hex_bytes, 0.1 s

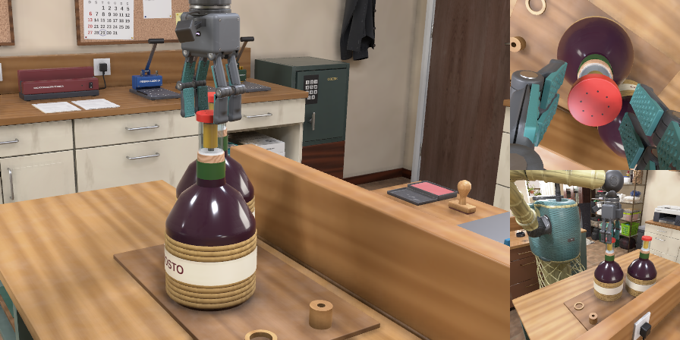R -66 189 1000, 1 100 0, -74 0 67, 62. Camera 516, 1 28 96, 100 -2 0

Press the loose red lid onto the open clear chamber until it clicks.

8107FF766800800800721
